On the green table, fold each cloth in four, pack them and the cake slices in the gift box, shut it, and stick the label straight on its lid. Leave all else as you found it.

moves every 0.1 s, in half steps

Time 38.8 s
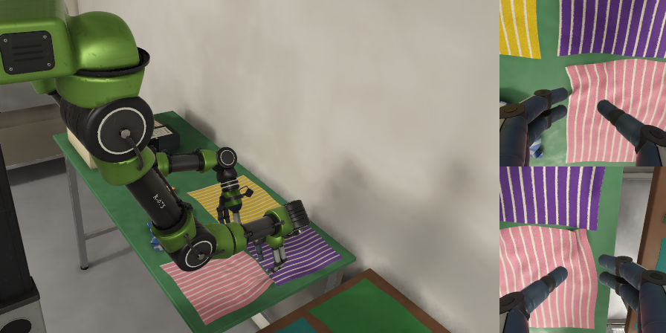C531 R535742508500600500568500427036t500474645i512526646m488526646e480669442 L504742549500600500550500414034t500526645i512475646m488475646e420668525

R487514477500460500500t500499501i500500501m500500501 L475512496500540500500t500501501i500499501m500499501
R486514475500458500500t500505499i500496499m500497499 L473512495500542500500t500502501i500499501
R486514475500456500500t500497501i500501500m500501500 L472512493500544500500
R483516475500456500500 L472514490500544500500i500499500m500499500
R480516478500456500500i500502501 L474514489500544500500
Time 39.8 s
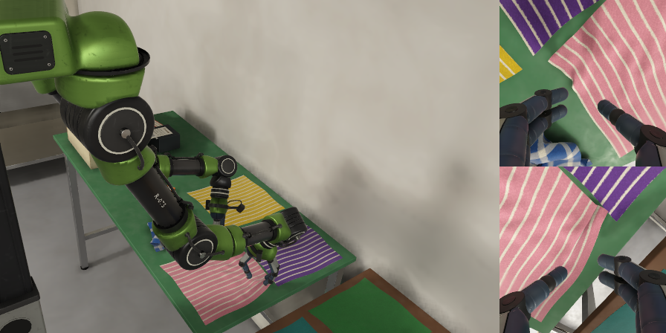C531 R528749499500600501598500480037t500473645i512526647m488526647e480668443 L494749545500600500490500401035t500527645i512474647m488474647e421667526

R474514480500456500500 L475514482500542500500
R474516480500458500500 L474514480500542500500
R474516480500458500500 L473514482501544501500
R475514482499456499500 L474514483501544501500
R477514483499456499500 L477514483500544500500
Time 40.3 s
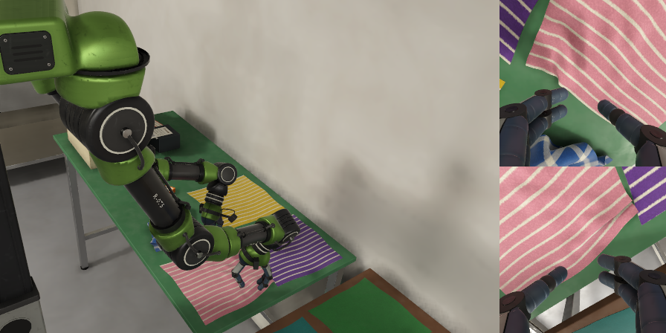C531 R523752495500600501599500512037t500473645i512526647m488526647e478669443 L489752541500600500459500409035t500527645i512474647m488474647e421668524

R479512486500456500500 L478514485500542500500
R481512488499458501500 L482514486500542500500
R484514488499458501500 L482514486500544500500
R482518486499456499500 L481518485500544500500
R482522486500458500500 L478522485500542500500
